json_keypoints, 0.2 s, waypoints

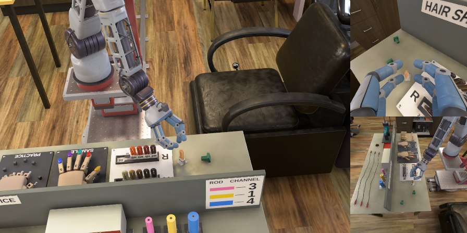R 732 328 103, 54 51 -67, 68 -73 0, 22, tips 18 -19 147, 18 19 147, -18 19 146, -18 -19 146. Camera 1620 322 1077, -72 1 -69, 6 100 -5
{"arm": {"points": [667.0, 267.3, 182.6, 718.1, 343.7, 102.6, 746.4, 313.3, 102.5], "thumb": [18.4, -19.0, 146.6], "index": [18.4, 18.5, 146.8], "middle": [-18.4, 19.1, 146.5], "ring": [-18.4, -18.5, 146.3]}}

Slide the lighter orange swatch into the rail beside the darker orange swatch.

{"arm": {"points": [669.4, 275.8, 180.3, 720.5, 352.5, 100.7, 749.1, 321.9, 100.5], "thumb": [18.4, -19.3, 146.6], "index": [18.4, 18.5, 146.4], "middle": [-18.4, 18.7, 146.4], "ring": [-18.4, -18.9, 146.4]}}
